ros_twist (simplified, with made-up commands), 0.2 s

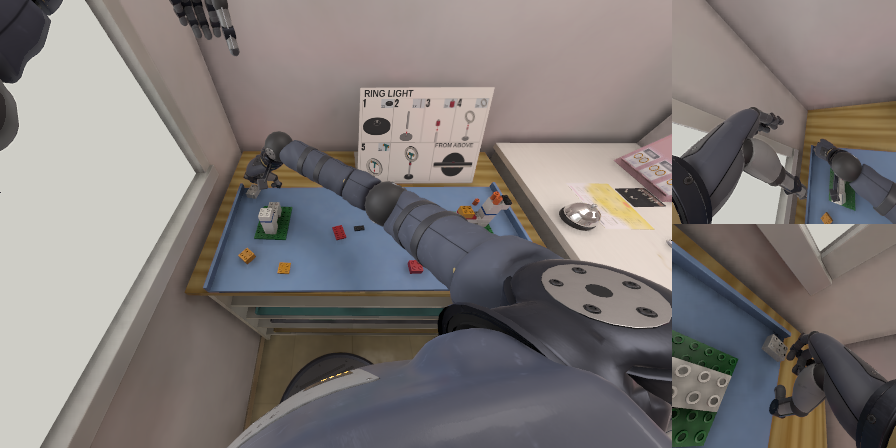R 724 -38 899, 21 -16 -97, 62 79 0, 27, tips 16 18 106, 16 76 108, 6 44 74, -10 40 66, -22 39 59. L 650 -45 1311, 0 0 -100, -98 -18 0, 96, tips 15 12 123, 21 -106 124, 4 -106 125, -13 -107 122, -28 -104 102. Head -24 53. Camera 118 -30 1429, 55 -24 -80, -40 -92 0

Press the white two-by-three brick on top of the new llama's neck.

right_twist: {linear: {x: 0.000, y: 0.000, z: 0.002}, angular: {x: 0.00, y: 0.00, z: 0.00}}
right_gripper: {position: 0.027}
right_thumb: {thumb_x: 0.000, thumb_y: 0.000, thumb_z: 0.000}
right_index: {index_x: 0.000, index_y: 0.000, index_z: 0.000}
right_middle: {middle_x: 0.000, middle_y: 0.000, middle_z: 0.000}
right_ring: {ring_x: 0.000, ring_y: 0.000, ring_z: 0.000}
right_little: {little_x: 0.000, little_y: 0.000, little_z: 0.000}
left_twist: {linear: {x: 0.000, y: 0.000, z: 0.000}, angular: {x: 0.00, y: 0.00, z: 0.00}}
left_gripper: {position: 0.096}
left_thumb: {thumb_x: 0.000, thumb_y: 0.000, thumb_z: 0.000}
left_index: {index_x: 0.000, index_y: 0.000, index_z: 0.000}
left_middle: {middle_x: 0.000, middle_y: 0.000, middle_z: 0.000}
left_ring: {ring_x: 0.000, ring_y: 0.000, ring_z: 0.000}
left_little: {little_x: 0.000, little_y: 0.000, little_z: 0.000}
head: {pan: 0.00, tilt: 0.00}
